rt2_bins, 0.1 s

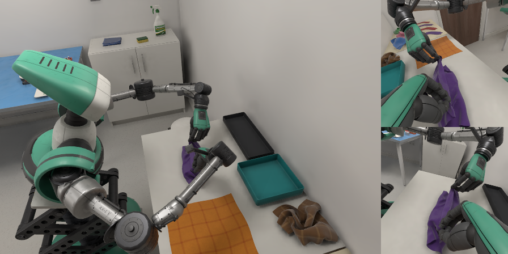R 523 -180 90, -37 5 -93, 20 98 -3, 0, tips 15 45 122, 21 55 125, 4 55 124, -13 51 122, -27 53 109. L 550 4 90, -37 6 -93, 2 100 5, 0, tips 15 -49 120, 22 -57 126, 4 -52 123, -13 -51 122, -27 -52 110. Base. Camera 391 -791 802, 15 77 -63, 97 -24 -5

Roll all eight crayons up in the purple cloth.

0 124 128 125 129 132 128 255 128 128 128 128 128 128 128 128 128 128 128 128 128 128 128 124 129 125 129 133 128 255 128 128 128 128 128 128 128 128 128 128 128 128 128 128 128 128 128 128
